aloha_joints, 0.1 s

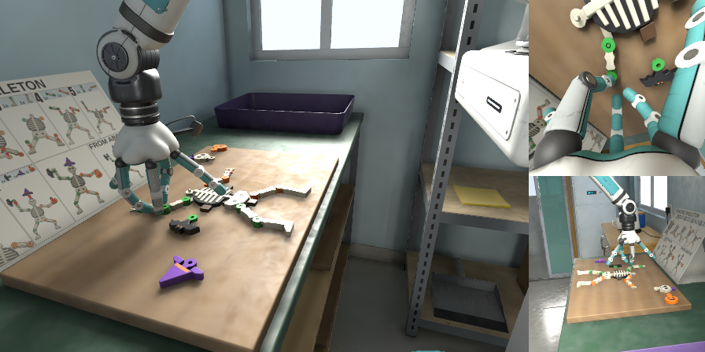R joints -10 51 88 0 40 -88, 645 104 55, 0 0 -100, -14 99 0, 21, tips 0 -18 147, 112 -36 129, 11 15 147, -10 15 147, -110 -36 131. Torso joints 713. Base. Camera 270 527 325, 33 -86 -39, -94 -35 -4
[-0.176, 0.896, 1.540, -0.003, 0.702, -1.530, 0.13, 0.000, -0.018, 0.147, 0.112, -0.036, 0.129, 0.011, 0.015, 0.147, -0.010, 0.015, 0.147, -0.110, -0.036, 0.131, 0.713, 0.000, 0.000, 0.000]

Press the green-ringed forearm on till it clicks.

[-0.176, 0.908, 1.541, -0.002, 0.691, -1.531, 0.13, 0.000, -0.019, 0.147, 0.112, -0.036, 0.129, 0.010, 0.015, 0.147, -0.010, 0.015, 0.147, -0.114, -0.037, 0.128, 0.712, 0.000, 0.000, 0.000]
